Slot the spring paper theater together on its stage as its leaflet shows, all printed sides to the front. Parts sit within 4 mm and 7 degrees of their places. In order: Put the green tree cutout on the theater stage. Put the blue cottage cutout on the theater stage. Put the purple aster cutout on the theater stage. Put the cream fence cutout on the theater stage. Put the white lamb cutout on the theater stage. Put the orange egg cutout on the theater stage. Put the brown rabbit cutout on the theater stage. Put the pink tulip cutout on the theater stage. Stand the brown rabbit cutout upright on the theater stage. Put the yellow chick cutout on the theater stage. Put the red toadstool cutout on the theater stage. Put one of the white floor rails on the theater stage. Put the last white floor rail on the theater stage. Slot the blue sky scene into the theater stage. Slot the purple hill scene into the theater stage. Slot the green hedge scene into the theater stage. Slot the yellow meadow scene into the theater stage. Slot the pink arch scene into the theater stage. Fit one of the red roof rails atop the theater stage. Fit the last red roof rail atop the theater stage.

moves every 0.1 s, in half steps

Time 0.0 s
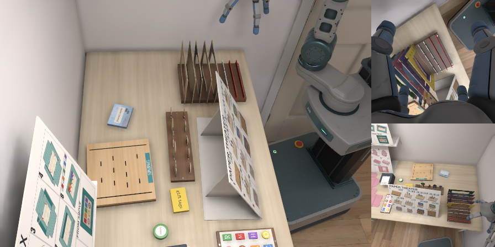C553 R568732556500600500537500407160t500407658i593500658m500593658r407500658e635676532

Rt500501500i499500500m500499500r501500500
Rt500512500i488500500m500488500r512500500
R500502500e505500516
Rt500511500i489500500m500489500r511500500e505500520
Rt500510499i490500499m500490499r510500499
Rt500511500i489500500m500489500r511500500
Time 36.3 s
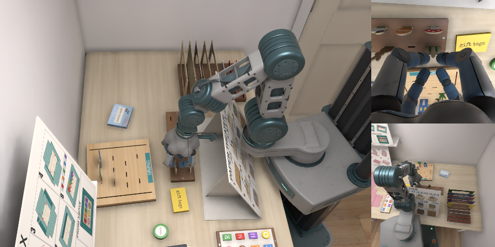C553 R509777421489599499437492422023t500479657i521500657m500521657r479500657e567661428

hold
R498514500
R500530500502502498500
R500538500
R500538500500500500500t500504500i495500500m500496500r505500500
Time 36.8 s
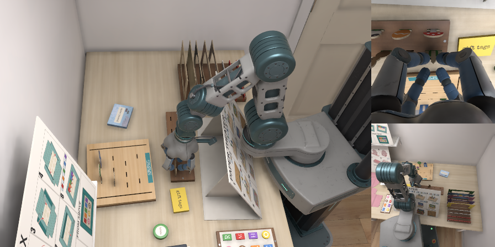C553 R509783421490600500437493423023t500479657i521500657m500521657r479500657e561662427

R500528500
R500514500t500504500m500496500r505500500
R500504500t500505500i495500500m500496500r505500500
R502502500i495500500m500496500r505500500
Rt500505500i495500500m500496500r505500500
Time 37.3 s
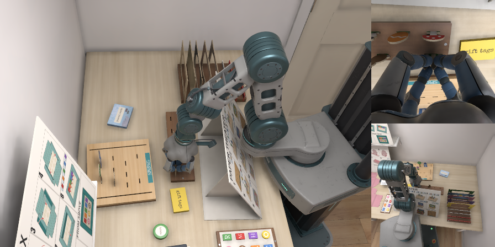C553 R509786421490599499437493423011t500486657i514500658m500515657r486500658e557663426

Rt500505500i495500500m500495500r503500500
R500498500t500502499i496500498m500497498r504500498
R500486500t500507495i488500493m500489493r513500492
R496474500t500512492i480500487m500481488r521500487
R482468499t500514492i479500486m500480488r523500486
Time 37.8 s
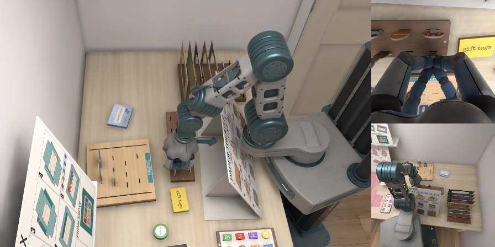C553 R509784421490599499437493423005t500488656i511500657m500512656r488500657e560662427

R462472499t500512493r521500487
R438478498500498498500
R418482498500496498500i480500488r520500488
R402486497500496500500
R396488497500496500500
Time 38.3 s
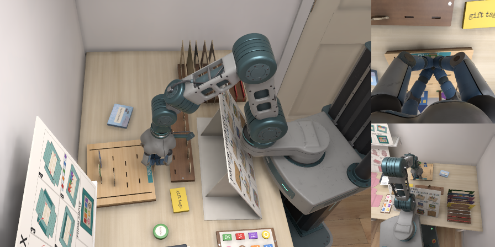C553 R488777420491600499439494421003t500489656i511500656m500511656r489500656e551665427

R394488499500494500500
R394488499500494500500
R400492497500496500500
R410496497500496500500
R426500496
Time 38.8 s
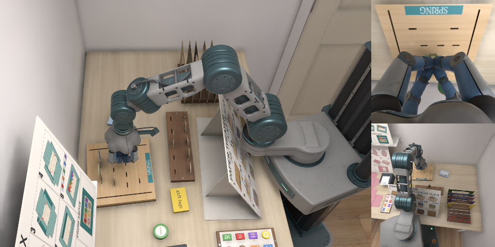C553 R463775419493600499442495418003t500489656i511500656m500511656r489500656e532675426

R444506496
R468514495
R486520496
R496514500
hold
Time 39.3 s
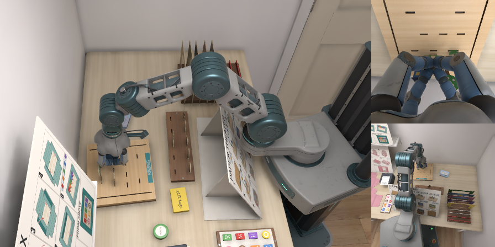C553 R457779419493600499442495418003t500489656i511500656m500511656r489500656e525681426

hold
hold
R500502498
R500508498
R500510498
R500512500
